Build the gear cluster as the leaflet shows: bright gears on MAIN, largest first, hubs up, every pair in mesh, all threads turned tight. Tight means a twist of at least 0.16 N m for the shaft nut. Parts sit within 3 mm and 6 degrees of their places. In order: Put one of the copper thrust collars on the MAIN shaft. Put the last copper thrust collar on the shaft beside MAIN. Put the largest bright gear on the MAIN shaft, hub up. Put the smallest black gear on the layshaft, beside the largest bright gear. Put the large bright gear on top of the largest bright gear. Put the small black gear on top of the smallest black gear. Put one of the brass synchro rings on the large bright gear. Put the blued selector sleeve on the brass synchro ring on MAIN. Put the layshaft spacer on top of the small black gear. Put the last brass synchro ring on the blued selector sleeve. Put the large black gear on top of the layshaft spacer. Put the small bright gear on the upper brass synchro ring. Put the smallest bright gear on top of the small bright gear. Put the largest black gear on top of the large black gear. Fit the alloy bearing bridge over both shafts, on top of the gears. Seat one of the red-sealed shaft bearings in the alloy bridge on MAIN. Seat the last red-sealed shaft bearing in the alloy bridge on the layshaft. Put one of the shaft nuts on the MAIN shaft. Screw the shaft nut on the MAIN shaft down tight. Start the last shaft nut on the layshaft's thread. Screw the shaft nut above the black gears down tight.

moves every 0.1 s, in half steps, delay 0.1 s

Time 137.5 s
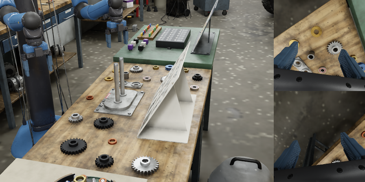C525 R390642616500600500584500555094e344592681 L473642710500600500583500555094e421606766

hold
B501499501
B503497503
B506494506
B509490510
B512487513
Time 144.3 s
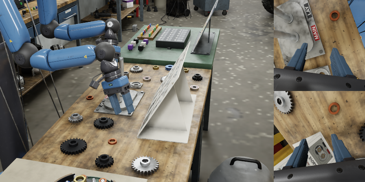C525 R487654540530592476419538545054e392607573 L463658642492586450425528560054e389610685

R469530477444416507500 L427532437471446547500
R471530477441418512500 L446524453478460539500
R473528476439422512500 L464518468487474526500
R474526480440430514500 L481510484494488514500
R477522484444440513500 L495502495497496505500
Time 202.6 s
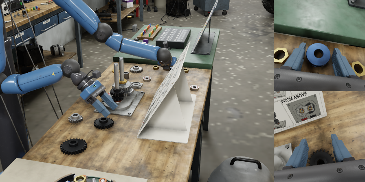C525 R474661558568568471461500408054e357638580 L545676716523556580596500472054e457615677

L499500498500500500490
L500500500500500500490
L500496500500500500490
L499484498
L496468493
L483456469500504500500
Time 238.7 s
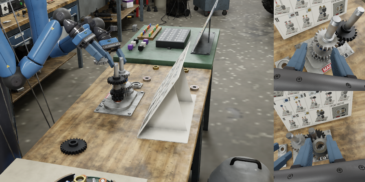C525 R466618605570568479472500404033e372636589 L479643637549562439422500437062e381639682

R578492577501480498500 L527578586494438493500
R561506560501486498500 L522574577498442494500
R540510538500490500500 L513566567498448494500
R518508518 L504550549499462496500
R504504505 L499532534501476498500
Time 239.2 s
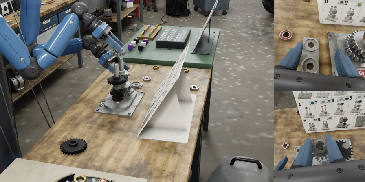C525 R483617621572569489486499401033e387630598 L484662658576557469463499407074e360636684

L499516517501488498500
L499506504
hold
hold
hold
hold
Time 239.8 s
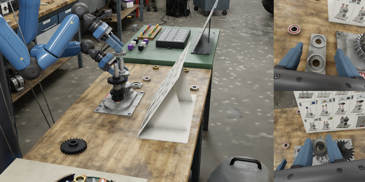C525 R483618621572568490486500401033e387629598 L483665661579556475470500405074e357635685

hold
hold
R499498498
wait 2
R498498501
R501502502
R507506502
R507510502
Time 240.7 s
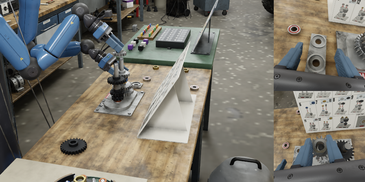C525 R483618621572568490486499401033e387630598 L483665661579556475470500405074e358635685

R504512501
R500514500
R498516499
R496518501
R496522501
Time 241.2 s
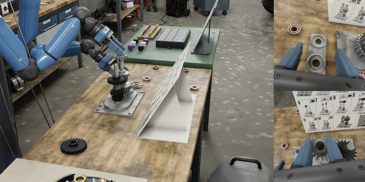C525 R484622621572568489486500401033e386630597 L483665661579556475470500405074e358635685

R498524501
R498530501
R496538501
R496538501
R496532501
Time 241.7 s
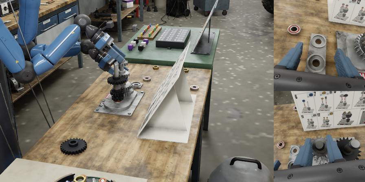C525 R484631621573568489486499401033e382632595 L484665661579556475470500405074e358635685

R496524501
R497516503500500500515
hold
hold
R496498501
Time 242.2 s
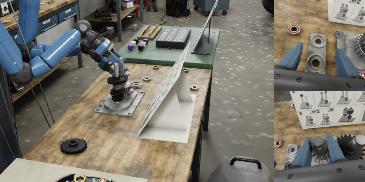C525 R484636621573568489486499401044e380633593 L484665661579556475470500405074e358635685

hold
hold
R492492500
R476476503
R453462497500502500506
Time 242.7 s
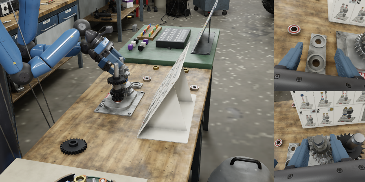C525 R482634622572568489486500401048e379633593 L483665661579556475470500405074e357635685

R429450483500504500500
R422464452500506500500
R432496414500508500500
R449524386500510500500
R463542378500512500500
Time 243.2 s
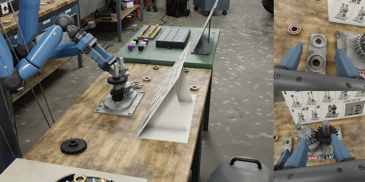C525 R465628609572568486481500402054e369637588 L483665662579556475470500405074e358635685

R472550379500516500500
R474554381500518500500
R472552381500520500500
R470550380498524501500
R465546379498526501500
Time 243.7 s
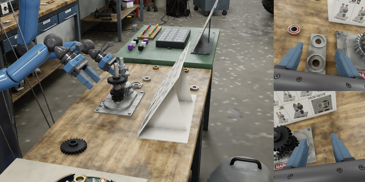C525 R456642575569568475466501406054e348639577 L483665661579556475470500405074e358635685

R461544378500530500500
R456540377500534500500
R454540376498536501500
R456540382498534501500
R462542390498530501500
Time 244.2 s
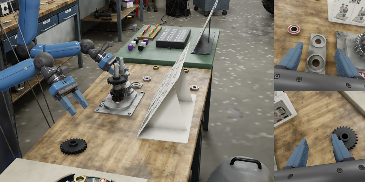C525 R445653542558568457440500420054e336637581 L483665661579556475470500405074e358635685

R472540408498524501500
R483530434498516499500
R493518460500510500500
R498508484500504500500
hold
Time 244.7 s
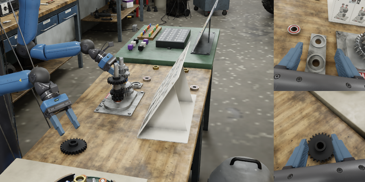C525 R439661523551568448428501431054e337637585 L483665661579556475470500405074e358635685

hold
hold
hold
R502500499
hold
R502500501
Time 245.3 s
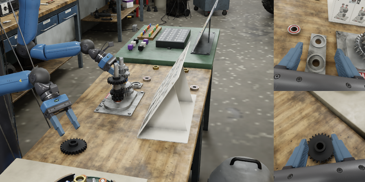C525 R440662523551568447428500431054e337637585 L483665661579556475470500405074e358635685

hold
hold
hold
R506518498
R510538497
R512542497
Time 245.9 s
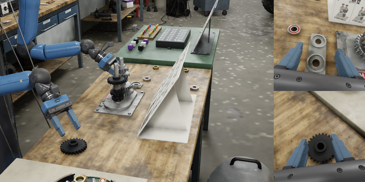C525 R440663523551568447428500431054e338637584 L483665661579556475470500405074e358635685

R509538495
R505530496
R502520499500500500460
R500510500500500500460
R500502500500500500460
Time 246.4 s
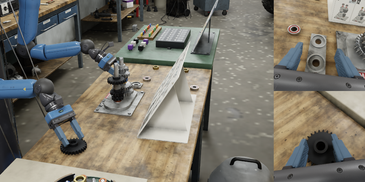C525 R442673522551568447428500431054e339638584 L483665661579556475470500405074e358635685

hold
R500498500500500500460
R500498500500500500490
R501496502500500500490
R502478506500498500490
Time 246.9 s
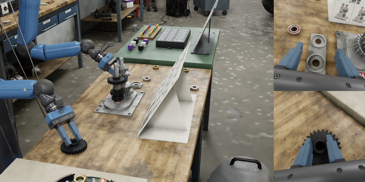C525 R442673522551568447428500431034e339638584 L483665661579556475470500405074e358635685

R506454515500496500500
R520430542499494498500
R532418570498492499500
R539412586498492499500
R543410592499492498500
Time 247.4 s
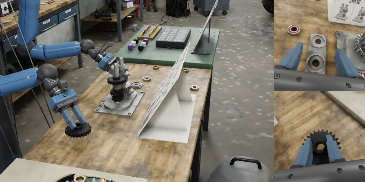C525 R447658533553568450431499427034e340638582 L483665661579556475470500405074e358635685

R544410596500490500500
R544412596500490500500
R544414596501490498500
R545414597501490498500
R543416600499490498500
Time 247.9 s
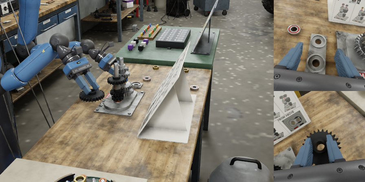C525 R459636559557569455438500422034e357639579 L484665661579556475470500405074e358635685

R544420604499488498500
R545428608499486498500
R547438611499484498500
R545458612499482498500
R540478605500484500500
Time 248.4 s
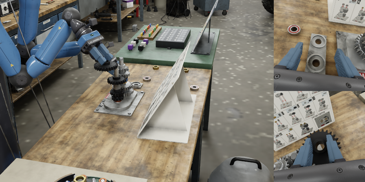C525 R471617588562568462448500415034e380634588 L484665661579556475470500405074e358635685

R529496581500488500500
R519506553499492498500
R510506526
hold
hold
